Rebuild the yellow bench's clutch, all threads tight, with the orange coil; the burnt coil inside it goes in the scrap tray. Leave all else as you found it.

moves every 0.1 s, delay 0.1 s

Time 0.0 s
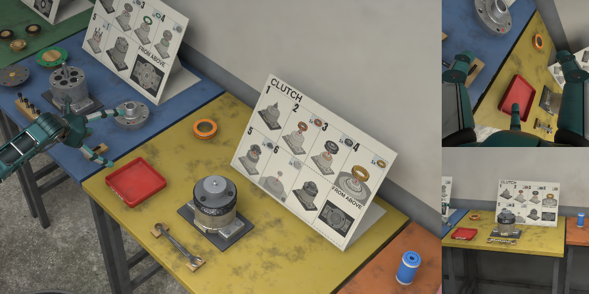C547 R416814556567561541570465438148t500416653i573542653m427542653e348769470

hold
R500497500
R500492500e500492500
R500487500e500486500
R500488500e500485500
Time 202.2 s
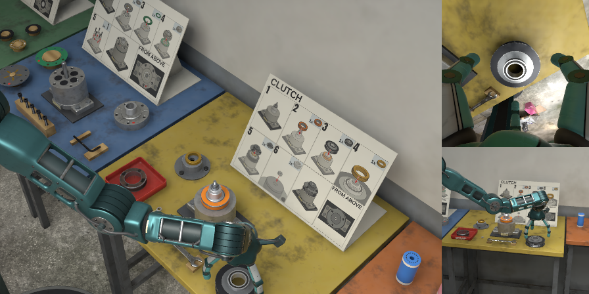C547 R507825448499600501457500410134t500424652i565538652m435537652e437768453

hold
hold
R500500500
R500504500t500506500i495497500m505497500
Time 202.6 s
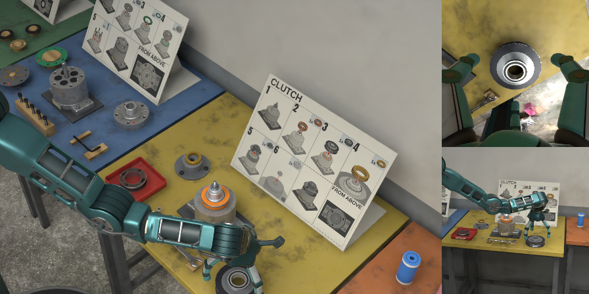C547 R507826448500600500457500410134t500424652i565538652m435537652e437769454

R500510500
R500515500t500503500i499499500m502499500
R501516500t500509501i489493502m511493502
R501516500500499500500t500499500i499499500m501500500
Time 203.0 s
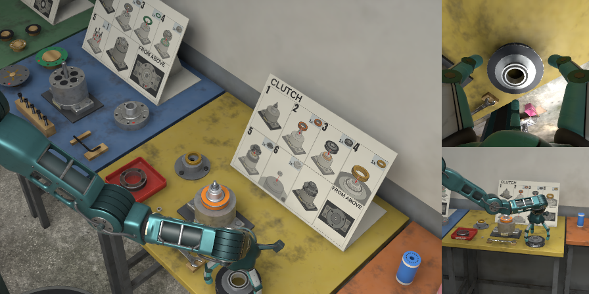C547 R507831448500600500457500410125t500429652i562536652m439535652e437769454

R501516500t500502501i493496501m507496501
R500513500t500497499i504502499m496503499
hold
R500501500
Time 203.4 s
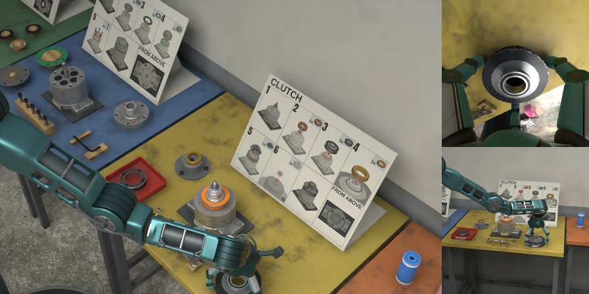C547 R507836448500600500458500409117t500431653i557533653m443533653e438767453

hold
hold
Rt500508500i496497500m505497500
hold
hold
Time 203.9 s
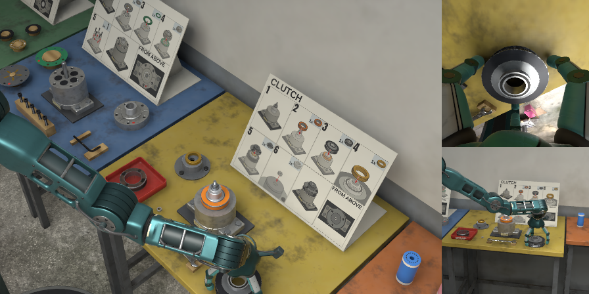C547 R507836448500600500458500409117t500434652i558534652m442533652e438767453

Rt500502500i495497500m505497500
Rt500496500m501500500
R500500500i496497500
Rt500504501i492495501m509495501
Rt500518500i478487499m524486499
Rt500529498i464479494m537478494
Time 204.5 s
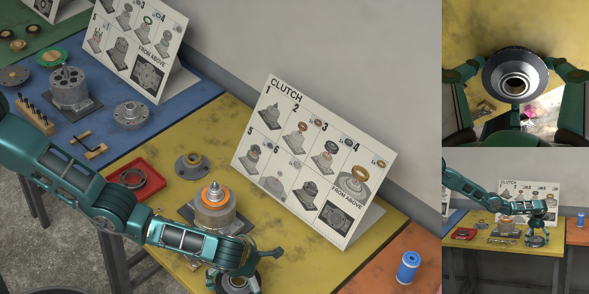C547 R507836448500600500458500409111t500434652i554531652m445532652e438767453

Rt500529497i461478492m540477492
hold
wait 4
R500496500e499497500
R500490500e499491500
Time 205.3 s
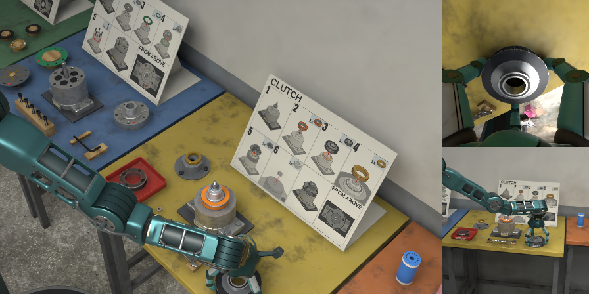C547 R507836448500600500458500409106t500439652i553530653m446531652e438767453

R500482500e500484500
R501473500e500480500
R500466500e498481500
R499469500e498482500
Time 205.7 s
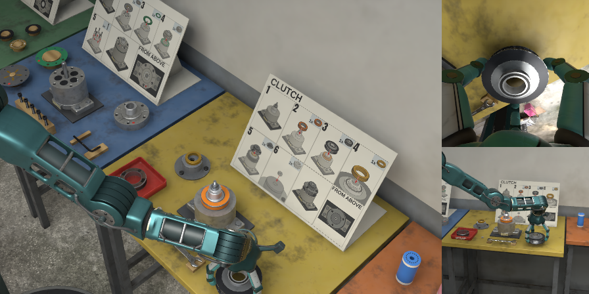C547 R507829448500600500458500409106t500439653i553530653m446531652e438761453

R500476500e499480500
R499479500e500479500
R500476500i461479492m540478492e500479500
R500475500i461479492m540479492e500479500
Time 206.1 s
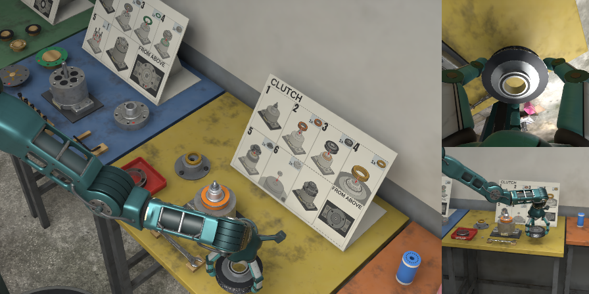C547 R507820448500600500458500409106t500439653i553530653m446531652e438753453

R499476500i461479492m540479492e500480500
R499477500i461479492m540479492e500480500
R499478500i461479492m540479492e500480500
R500478500i461479492m540479492e500480500
